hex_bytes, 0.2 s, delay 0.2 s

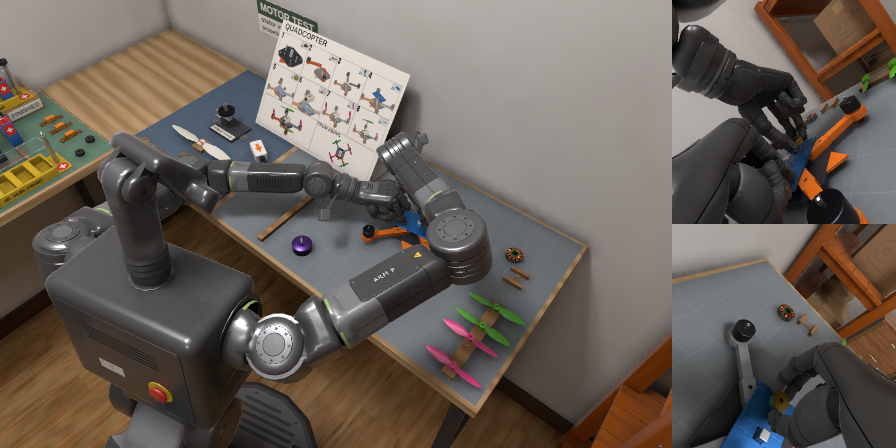R 226 892 756, 0 100 0, 88 0 -47, 16, tips 14 31 124, 24 62 125, 6 62 125, -10 42 59, -22 41 53. L 154 901 784, 60 80 -10, -79 60 14, 0, tips 21 -44 80, 17 -51 125, 6 -43 74, -10 -40 66, -22 -38 60. Base. Camera 935, 0 76 65, 100 0 0

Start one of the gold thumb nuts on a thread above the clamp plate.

8077FE8018057FD34EC207FF7F380080080D80080080D8008008008008008008007FA802802800800800FFF800800800800800800800800800800800800800800800800800800
